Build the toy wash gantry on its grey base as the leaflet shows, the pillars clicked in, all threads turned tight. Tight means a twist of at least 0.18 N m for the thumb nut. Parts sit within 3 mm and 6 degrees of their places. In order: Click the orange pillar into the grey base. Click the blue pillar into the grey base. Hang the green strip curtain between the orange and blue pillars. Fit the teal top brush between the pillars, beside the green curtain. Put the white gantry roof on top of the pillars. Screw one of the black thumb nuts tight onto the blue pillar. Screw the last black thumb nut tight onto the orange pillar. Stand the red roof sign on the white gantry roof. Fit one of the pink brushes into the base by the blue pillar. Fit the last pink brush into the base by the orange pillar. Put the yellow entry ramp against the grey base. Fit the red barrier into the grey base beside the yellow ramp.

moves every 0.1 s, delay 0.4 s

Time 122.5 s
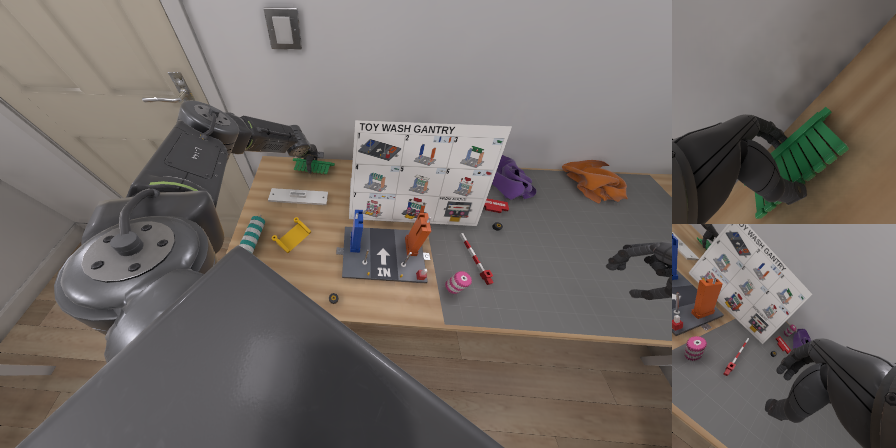C556 R622591284500600499500501600034t513516604i520562605m505562605r492534555l482533550e620550186 L475647416500600500481500402055t512493605i520425605m506425605r492467551l482466546e438562338 E536556

L523484456499524500500
L519486462499518500500
L515489470499512500500r500499499l500500499
L510493479
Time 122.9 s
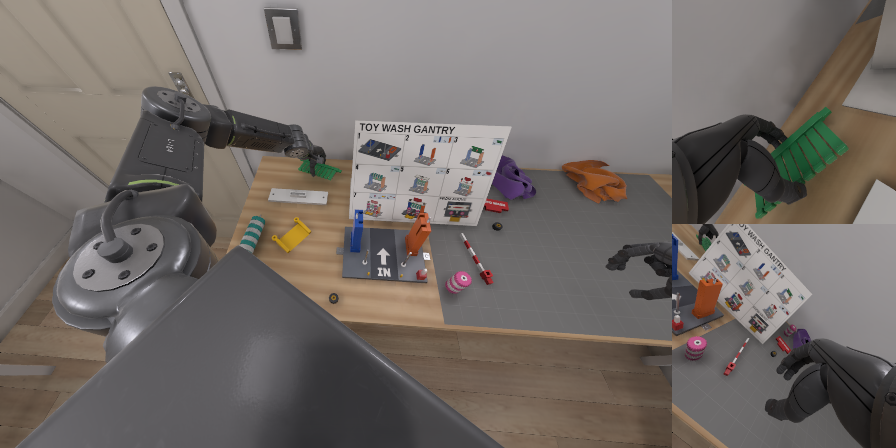C556 R622591284500600499500501600034t513516604i520562605m505562605r492534555l482533550e620550186 L483640401500600501453500412055t512493604i520425605m506425605r492466549l482465544e427555335 E536556

L505496489500503499500
hold
hold
Lr500499499
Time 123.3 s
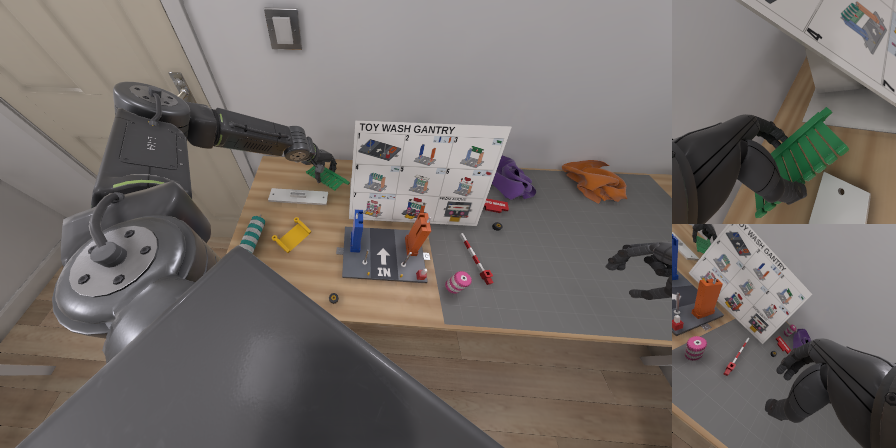C556 R622591284500600499500501600034t513516604i520562605m505562605r492534555l482533550e620550186 L489636390500600500437500422055t512493604i520426606m506425605r492466548l482465543e423553334 E536556

hold
B499500501
B493503510
B483507527
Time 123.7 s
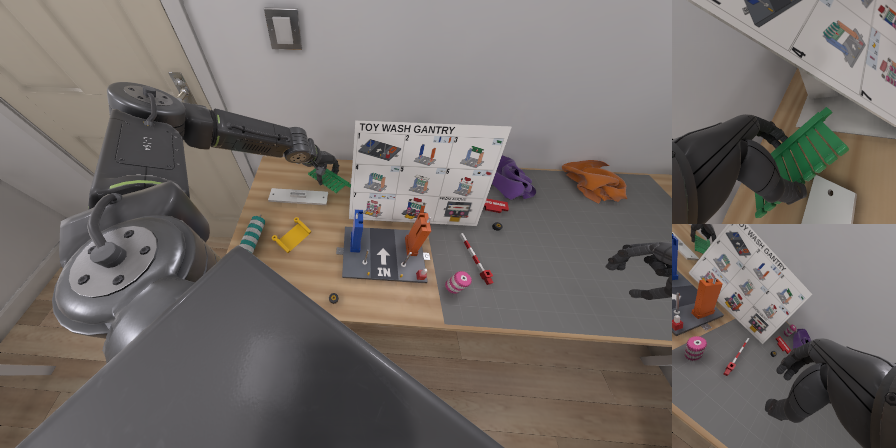C556 R622591284500600499500501600034t513516604i520562605m505562605r492534555l482533550e620550186 L491635387500600500435500424055t512493604i520426606m506425605r492465547l481465543e422553333 E536556

L497499498500500500500 B471512545
B463515558
B459516562
B461515560
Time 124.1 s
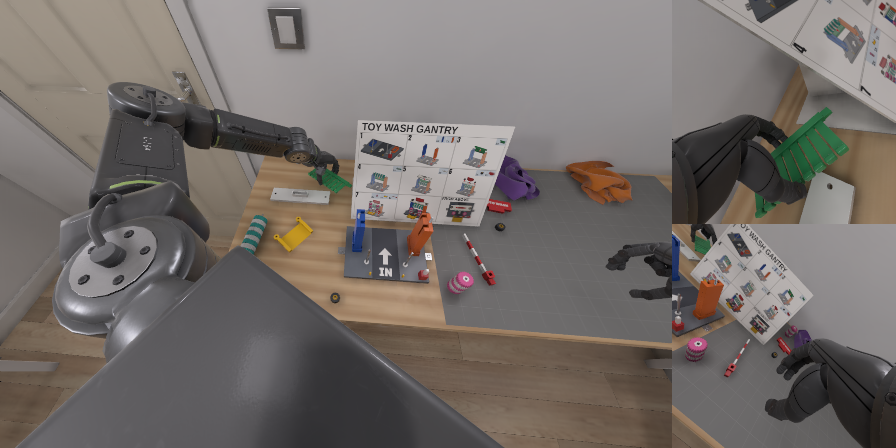C556 R622591284500600499500501600034t513516604i520562605m505562605r492534555l482533550e619550185 L490635387500600500435500424055t512493604i520426606m506425605r492464547l481465543e423552334 E536556

B467513550
B478509534
B491504515
hold
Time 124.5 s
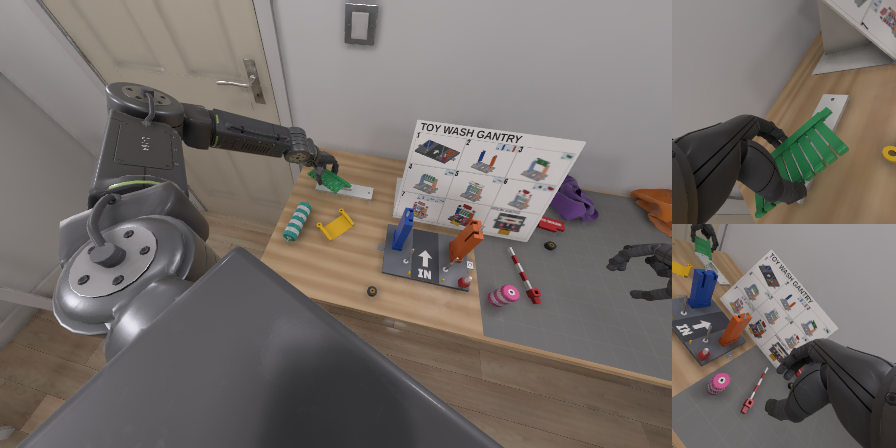C556 R622590283501600499501501600034t513516604i520562605m505562605r492534555l482533550e621550186 L491635387501600500435500424055t512493604i520426606m506425605r492464547l481465543e424553333 E536556

hold
hold
hold
hold
